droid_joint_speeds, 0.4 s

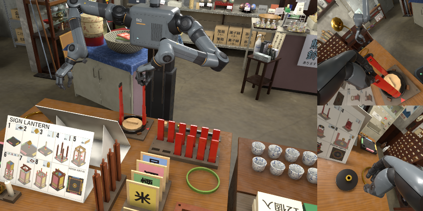R joints 56 99 -97 126 22 -44 101, 496 -372 208, 0 0 -100, 94 -34 0, 17, tips 17 30 123, 25 63 125, 6 63 125, -13 40 67. L joints 24 55 -22 128 90 -76 -30, 449 108 311, -1 -8 -100, -7 99 -8, 1, tips 17 -37 123, 24 -56 124, 6 -55 124, -14 -43 56. Torso joints 801. Base. Camera 1619 616 938, -81 -29 -51, -36 93 4

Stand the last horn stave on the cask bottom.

[0.00, 0.00, 0.00, 0.00, 0.00, 0.00, 0.00, 0.83, 0.000, 0.000, 0.000, 0.000, 0.000, 0.000, 0.000, 0.000, 0.000, 0.000, 0.000, 0.000, 0.01, -0.04, -0.05, -0.04, 0.01, 0.01, -0.10, 1.00, 0.000, 0.000, 0.000, 0.000, 0.000, 0.000, 0.000, 0.000, 0.000, 0.000, 0.000, 0.000, 0.000, 0.000, 0.000, 0.000]
